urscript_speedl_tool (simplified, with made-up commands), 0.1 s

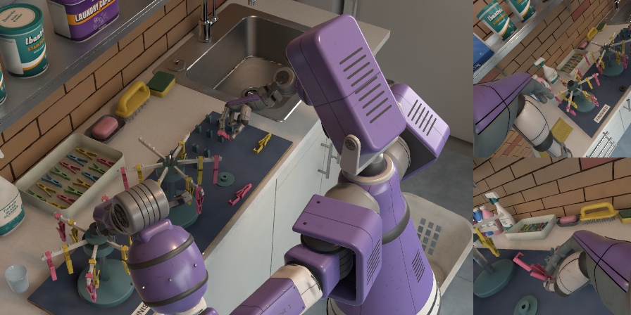R -11 1371 1570, -33 64 -70, -90 0 43, 7, tips 15 36 124, 24 59 125, 6 57 125, -10 43 55. L -197 1028 874, 0 100 0, 62 0 -78, 90, tips 15 6 124, 23 -99 125, 6 -99 125, -10 -40 66. Base. Camera 1477, 1 68 73, 100 -1 0

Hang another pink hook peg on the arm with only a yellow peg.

right: speedl(in_tool([0.077, 0.026, 0.071, 0.03, 0.69, -0.09]), a=5)
right: rq_move(255)
right: set_thumb([0.000, 0.000, 0.000])
right: set_index([0.000, 0.000, 0.000])
right: set_middle([0.000, 0.000, 0.000])
right: set_ring([0.000, 0.000, 0.000])
left: speedl(in_tool([0.000, 0.000, 0.000, 0.00, 0.00, 0.00]), a=5)
left: rq_move(16)
left: set_thumb([0.000, 0.000, 0.000])
left: set_index([0.000, 0.000, 0.000])
left: set_middle([0.000, 0.000, 0.000])
left: set_ring([0.000, 0.000, 0.000])
set_base([0.000, 0.000, 0.00])
